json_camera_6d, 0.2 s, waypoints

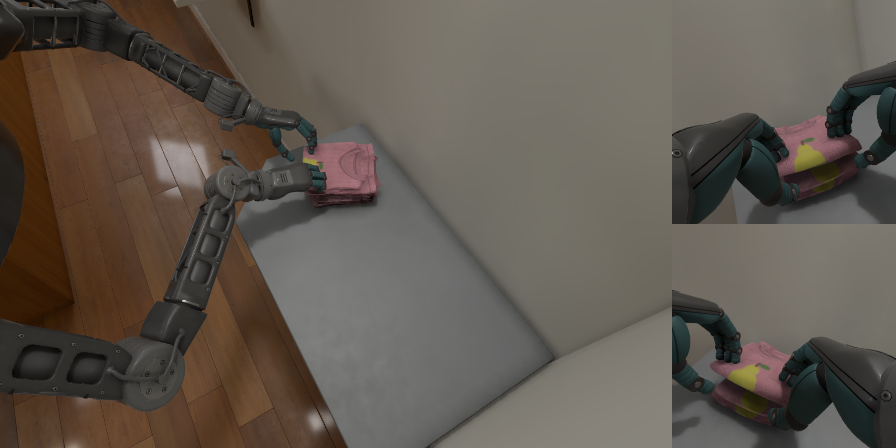R -72 -98 928, 26 12 96, 92 -33 -21, 40, tips 15 19 124, 21 74 125, 4 74 125, -12 75 121. L -90 -181 982, 39 71 59, -92 33 22, 40, tips 15 -19 124, 21 -74 125, 4 -75 125, -12 -75 121. Base. Camera 816, 2 -53 -85
{"right": {"position": [-0.072, -0.098, 0.928], "rotation": [-0.294, -0.936, 0.195, 0.920, -0.332, -0.207], "gripper": 0.040, "thumb": [0.015, 0.019, 0.124], "index": [0.021, 0.074, 0.125], "middle": [0.004, 0.074, 0.125], "ring": [-0.012, 0.075, 0.121]}, "left": {"position": [-0.090, -0.181, 0.982], "rotation": [0.039, 0.626, -0.779, -0.919, 0.329, 0.219], "gripper": 0.040, "thumb": [0.015, -0.019, 0.124], "index": [0.021, -0.074, 0.125], "middle": [0.004, -0.075, 0.125], "ring": [-0.012, -0.075, 0.121]}, "base": [0.000, 0.000, 0.000]}

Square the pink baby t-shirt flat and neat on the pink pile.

{"right": {"position": [-0.072, -0.104, 0.917], "rotation": [-0.298, -0.934, 0.196, 0.915, -0.338, -0.220], "gripper": 0.040, "thumb": [0.015, 0.018, 0.124], "index": [0.021, 0.074, 0.125], "middle": [0.004, 0.073, 0.125], "ring": [-0.012, 0.075, 0.121]}, "left": {"position": [-0.090, -0.188, 0.971], "rotation": [0.039, 0.626, -0.779, -0.919, 0.329, 0.218], "gripper": 0.040, "thumb": [0.015, -0.020, 0.124], "index": [0.021, -0.075, 0.125], "middle": [0.005, -0.075, 0.126], "ring": [-0.012, -0.075, 0.121]}, "base": [0.000, -0.001, 0.000]}
